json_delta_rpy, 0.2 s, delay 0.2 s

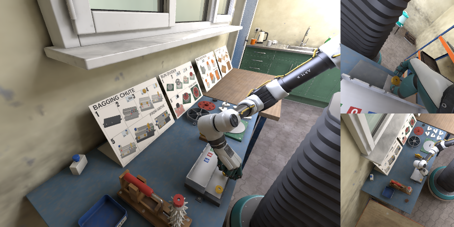R 348 -333 52, 0 0 -100, -13 99 0, 32, tips 16 25 124, 23 72 125, 6 72 125, -10 41 65, -21 39 59. Base. Camera 798 -218 586, -59 -59 -55, -73 69 4

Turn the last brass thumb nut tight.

{"arm": {"position": {"x": 0.2, "y": -0.7, "z": -0.6}, "rotation": {"roll": -0.1, "pitch": 0.1, "yaw": -1.8}, "grip": 0.25, "thumb": {"thumb_x": 0.2, "thumb_y": 2.0, "thumb_z": -0.1}, "index": {"index_x": 0.0, "index_y": -2.0, "index_z": 0.0}, "middle": {"middle_x": 0.0, "middle_y": -2.0, "middle_z": 0.0}}}
